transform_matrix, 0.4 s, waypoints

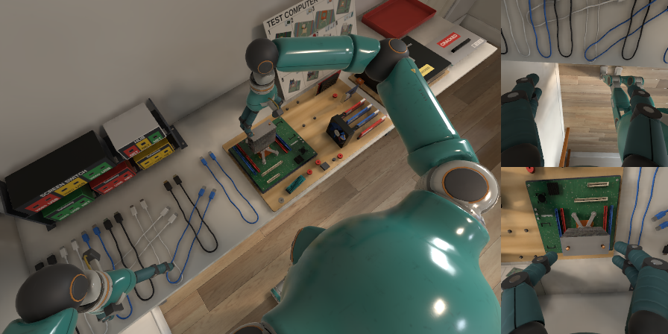R 509 -105 188, 0 1 -100, -1 100 1, 83, tips 0 -50 145, 12 51 147, -12 50 147. L 303 385 218, 0 0 -100, 0 -100 0, 126, tips 0 75 145, 12 -74 147, -12 -74 147. Base. Camera 153 154 795, 38 -21 -90, -58 -81 -5
right matrix: -1.000 -0.008 0.000 0.509 -0.008 1.000 0.008 -0.105 0.000 0.008 -1.000 0.188; gripper: 0.083; thumb: 0.000 -0.050 0.145; index: 0.012 0.051 0.147; middle: -0.012 0.050 0.147
left matrix: 1.000 0.000 0.000 0.303 0.000 -1.000 0.000 0.385 0.000 0.000 -1.000 0.218; gripper: 0.126; thumb: 0.000 0.075 0.145; index: 0.012 -0.074 0.147; middle: -0.012 -0.074 0.147
base: 0.000 0.000 0.000

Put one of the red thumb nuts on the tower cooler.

right matrix: -1.000 -0.007 0.002 0.514 -0.007 1.000 0.015 -0.193 -0.002 0.015 -1.000 0.184; gripper: 0.060; thumb: 0.000 -0.042 0.145; index: 0.012 0.033 0.147; middle: -0.012 0.032 0.147
left matrix: 1.000 0.000 0.000 0.303 0.000 -1.000 0.000 0.384 0.000 0.000 -1.000 0.218
